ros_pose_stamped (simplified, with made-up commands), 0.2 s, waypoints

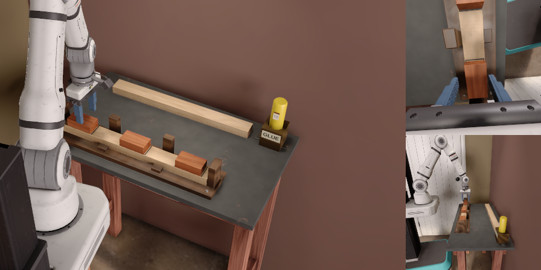R 462 76 93, 0 -1 -100, -98 18 0, 57. Camera -791 -527 1259, 73 14 -67, 25 -96 7
pose: {position: {x: 0.4619, y: 0.0760, z: 0.0930}, orientation: {x: 0.641, y: -0.768, z: 0.003, w: 0.001}}
gripper: {position: 0.0568}

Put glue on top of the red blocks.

pose: {position: {x: 0.4763, y: 0.0314, z: 0.1168}, orientation: {x: 0.641, y: -0.768, z: 0.003, w: 0.002}}
